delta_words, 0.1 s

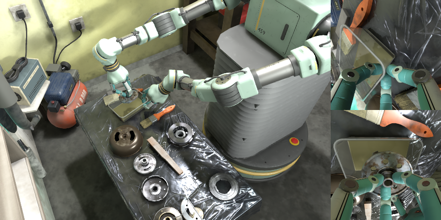R -202 926 846, 26 96 -10, 94 -22 26, 14, tips 0 -12 146, 16 11 147, -11 6 147. L -118 992 838, -58 80 14, 80 54 28, 5, tips 0 10 146, 11 -6 146, -8 -4 145. Camera 1454, -2 78 63, 100 3 0

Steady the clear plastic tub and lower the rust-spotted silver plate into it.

R right 1 down 11 near 1 tipaway 1 tipright 1 close 14t500514492i481488488m518489487 L right 0 close 4t500499499i498502498m501500499
